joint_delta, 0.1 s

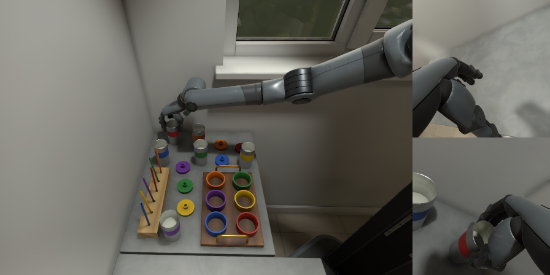R joints 10 45 18 47 32 -41 11, 448 -761 91, 1 -1 -100, 70 -71 2, 47, tips 17 14 124, 26 77 125, 6 78 125, -13 40 63. L joints -6 11 -40 130 -18 -89 36, 430 85 227, 0 0 -100, -100 0 0, 96, tips 17 13 122, 29 -106 123, 6 -107 125, -18 -107 121. Torso joints 810. Base. Camera 661 -81 686, -35 -64 -69, -87 49 -1

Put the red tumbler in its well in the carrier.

R500500500503499498502485t501513499i499493499m500493499r500500497 B500500500
